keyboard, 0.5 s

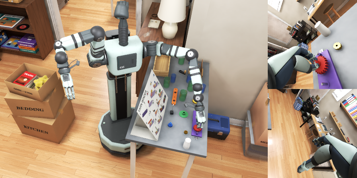R -346 976 947, 0 100 0, 32 0 -95, 81, tips 13 -10 103, 18 89 104, 3 90 105, -11 90 102. L 464 1325 968, 6 100 -7, -15 8 99, 7, tips 13 -29 104, 19 -48 105, 5 -48 105, -9 -36 47. Base. Camera 1382, 1 71 71, 100 -1 0

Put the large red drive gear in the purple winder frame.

L> f8 x7
